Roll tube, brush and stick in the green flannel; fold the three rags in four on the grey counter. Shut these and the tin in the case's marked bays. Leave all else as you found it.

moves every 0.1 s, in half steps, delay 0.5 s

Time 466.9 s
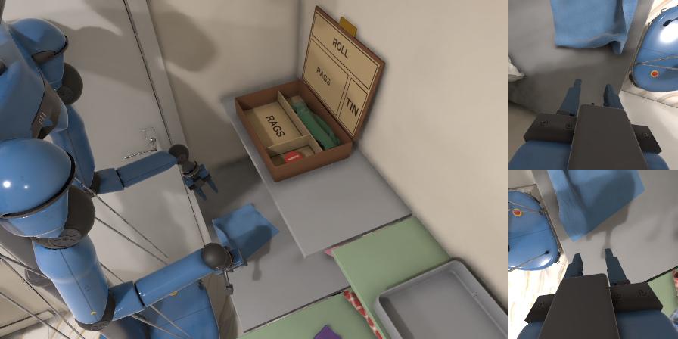C549 R472780382520592532592470527043e391715324 L442781459537592490414530459044e352715424

hold
hold
R499500502499506502500 L509500493501508503500
R497502501498512506500 L520500486505516504500
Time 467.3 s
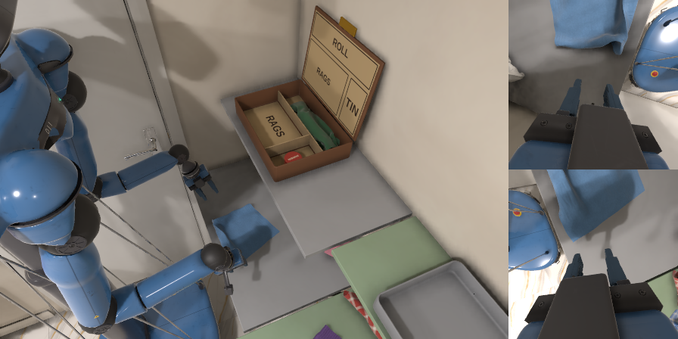C549 R472781382520592532592470527043e390721324 L442781459537592490414530459044e352721424

R497504503496520509500 L532502478509524505500
R496506505496526511500 L541504473510528506500
R495506507498528512500 L544506470510530508500
R494506504497528514500 L543506472510532508500
R495506507497528514500 L543506472510532506500
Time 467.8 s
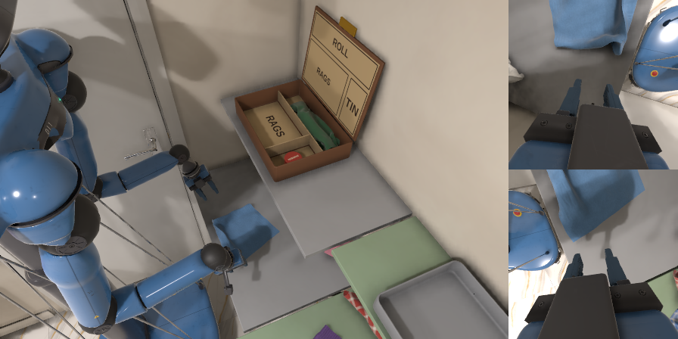C549 R472781383520593532592471525043e391721324 L443781459536593489413530461044e352721425

R495506509496528511500 L544506470510532506500
R493508508496528511500 L544508470512532509500
R495508509498528512500 L544508470510530508500
R495508509498528512500 L546508469509530505500
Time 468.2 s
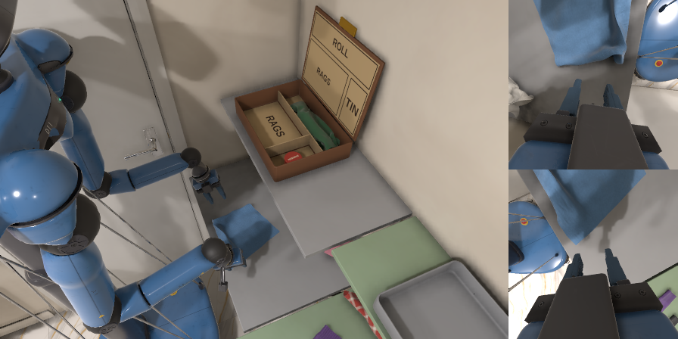C549 R471782384518595526597479509043e393721324 L451782453530595490406527481044e359722431

R494508510496528511500 L545508468509532505500
R493506512494530510500 L543508465508532507500
R492508514495530509500 L543510465508532507500
R493508517495530509500 L544510464506532507500
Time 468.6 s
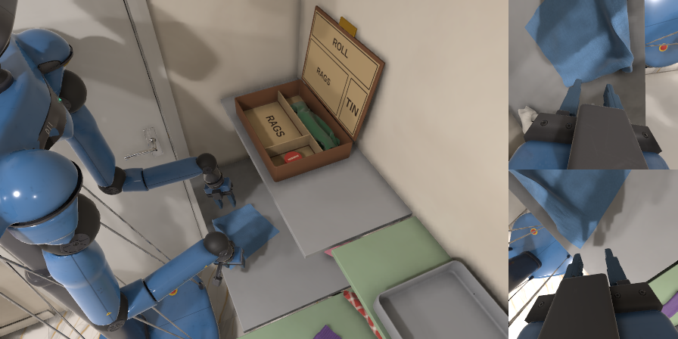C549 R469783385514597520599488488043e397722326 L461783447521597492403522507044e370723435

R493510517495530509500 L544512464506532507500
R493510517495532509500 L545514466508532507500
R492512516493532508500 L547516467506532507497
R493514517493530508500 L549516468505532508500
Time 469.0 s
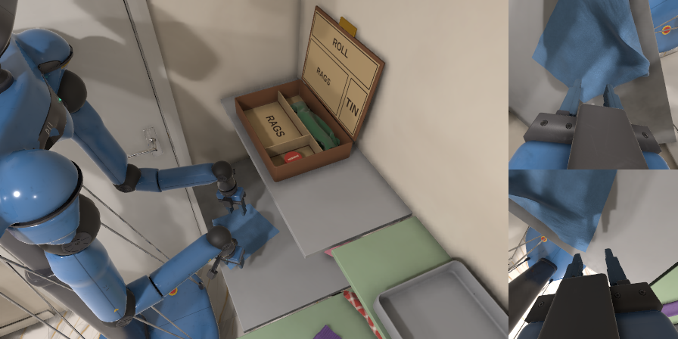C549 R468785387510599514594496466043e401723328 L471786439514599494406515532044e383722436

R494516515495530509500 L552518471506532507497
R495518513496526505500 L554522478504526506500
R495520509496518505500 L549524485500518504500
R498518506497512503500 L540520490499512502500
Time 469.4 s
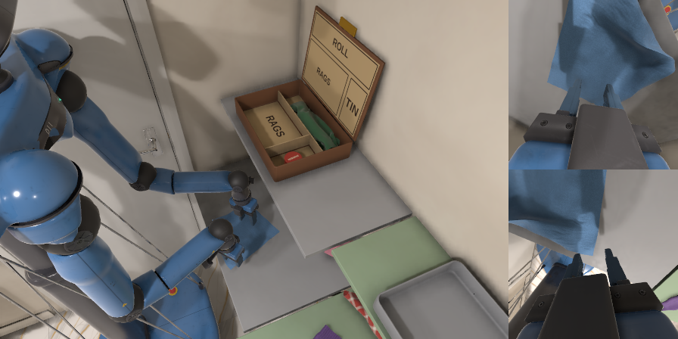C549 R466787391506600507584499445043e406723332 L481789431507600497417508555044e397719434

R499516504497508501500 L527516496499508502500
L513508499
L504502500
hold
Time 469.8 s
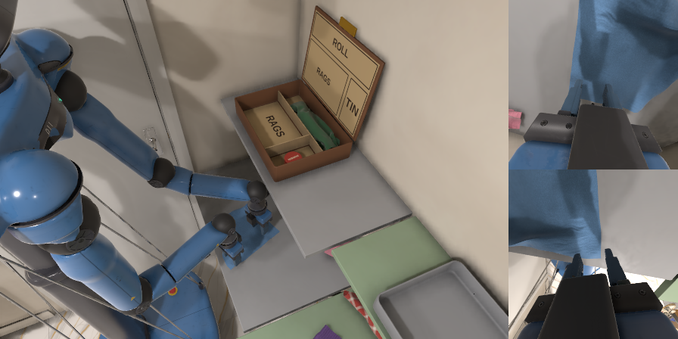C549 R465791394502600502569500428043e410723336 L492793425501600500431501573041e415710431

hold
R500506500 L499502502
R500512500 L499506502
R502514501 L500508500
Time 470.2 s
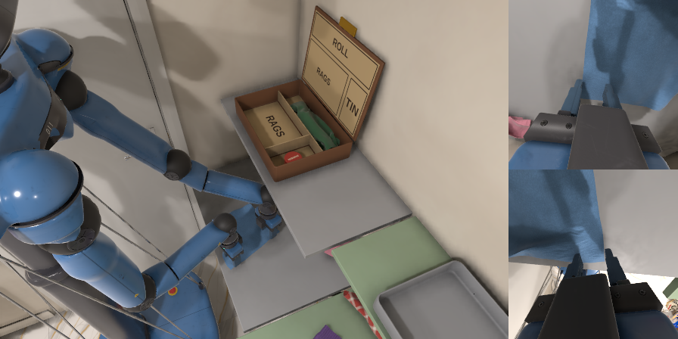C549 R465795395500600499564499423043e411723337 L499797424499600500436500577041e428701430

R499514502502502501500 L500506500501500498500
R500512500 L500506500
R498512499 L498506499
R500506500500500500497
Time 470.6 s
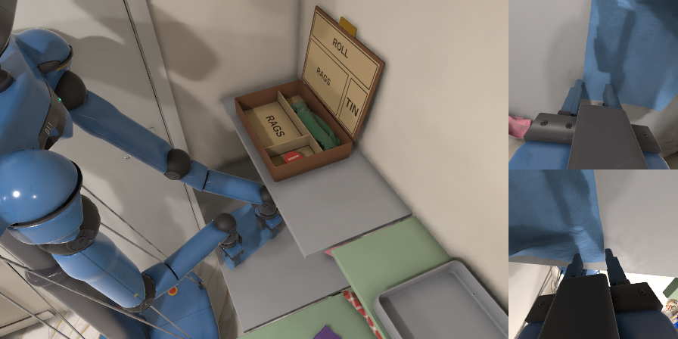C549 R465795395500600500565499424043e411723337 L499797424500600500436500577041e429700430

hold
R500500500
hold
hold
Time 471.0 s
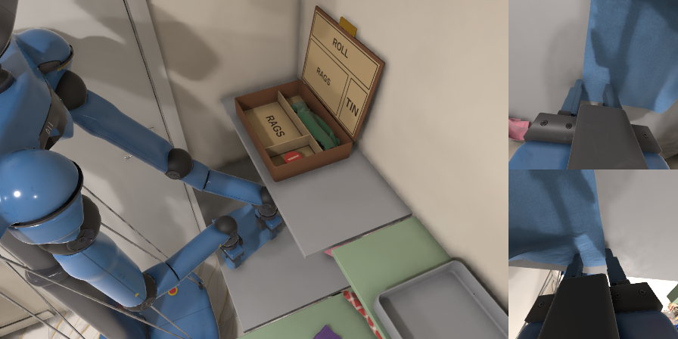C549 R465798395500600500564500423043e412723338 L499799424500600500436500577041e430700429

L500500500
hold
hold
hold
